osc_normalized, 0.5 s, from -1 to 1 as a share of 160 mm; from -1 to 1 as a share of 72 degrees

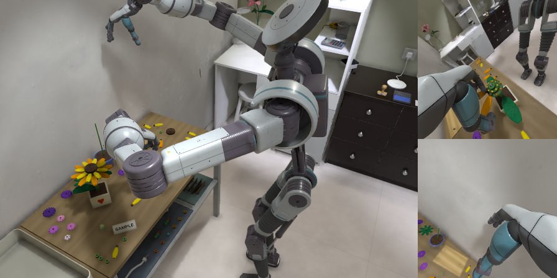R 805 -133 632, 0 0 -100, 100 0 0, 119, tips 21 -14 152, 30 130 154, 6 130 155. L 605 154 216, 5 12 -99, 41 90 13, 40, tips 22 -17 145, 22 -99 147, 9 -54 92. Base. Camera -27 1146 1271, 24 -73 -64, -95 -31 0

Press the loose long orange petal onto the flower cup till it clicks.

[0.000, 0.000, 0.000, 0.000, 0.000, 0.000, -1.00, 0.000, 0.000, 0.000, 0.000, 0.000, 0.000, 0.000, 0.000, 0.000, -0.005, -0.011, -0.079, 0.000, 0.000, 0.000, 0.32, 0.000, 0.000, 0.000, 0.000, -0.007, 0.000, 0.000, 0.000, 0.000, 0.000, 0.000, 0.000]
